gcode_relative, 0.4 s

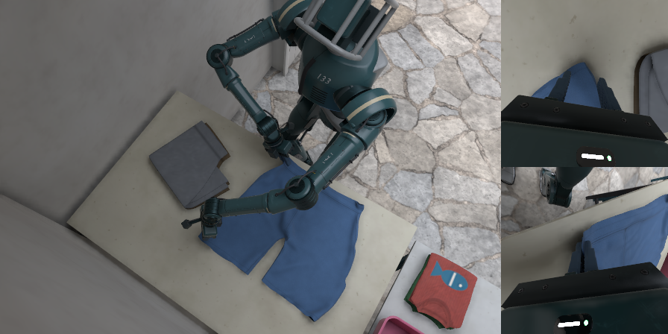R 253 107 37, -21 44 -87, -45 75 49, 3. L 656 221 54, 29 -2 -96, -31 -95 -7, 50. Base. Camera 604 630 1498, -13 -36 -92, -90 43 -4

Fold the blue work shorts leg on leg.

T1 G91 G1 X0.0 Y0.0 Z0.0 A0.0 B0.0 C0.0 S0.0
T2 G91 G1 X-0.9 Y-0.4 Z-6.9 A-1.7 B-0.3 C-12.2 S49.9
